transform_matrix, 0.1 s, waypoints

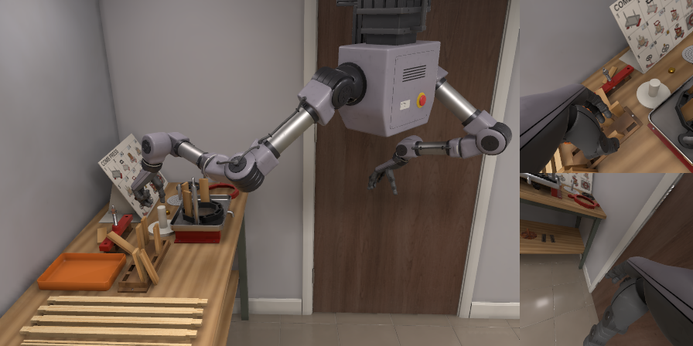R 161 -270 90, -9 14 -99, 100 2 -9, 96, tips 15 -12 123, 26 105 124, 5 106 125, -16 106 122, -40 102 103. L 485 590 210, -14 -26 -95, -79 -55 27, 36, tips 15 -21 125, 23 -72 125, 5 -72 125, -11 -40 66, -27 -38 60. Base. Camera -770 1191 815, 71 -61 -36, -66 -75 -3
right matrix: -0.010 0.996 -0.088 0.161 0.990 0.022 0.136 -0.270 0.138 -0.085 -0.987 0.090; gripper: 0.096; thumb: 0.015 -0.012 0.123; index: 0.026 0.105 0.124; middle: 0.005 0.106 0.125; ring: -0.016 0.106 0.122; little: -0.040 0.102 0.103
left matrix: 0.601 -0.786 -0.144 0.485 -0.789 -0.555 -0.264 0.590 0.128 0.272 -0.954 0.210; gripper: 0.036; thumb: 0.015 -0.021 0.125; index: 0.023 -0.072 0.125; middle: 0.005 -0.072 0.125; ring: -0.011 -0.040 0.066; little: -0.027 -0.038 0.060
base: 0.000 0.000 0.000

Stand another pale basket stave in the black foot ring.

right matrix: -0.013 0.997 -0.082 0.161 0.991 0.024 0.133 -0.270 0.135 -0.080 -0.988 0.090
left matrix: 0.671 -0.739 -0.053 0.504 -0.740 -0.664 -0.105 0.629 0.042 0.109 -0.993 0.176; thumb: 0.015 -0.021 0.124; index: 0.023 -0.073 0.125; ring: -0.012 -0.040 0.065; little: -0.027 -0.038 0.059
base: 0.000 0.000 0.001
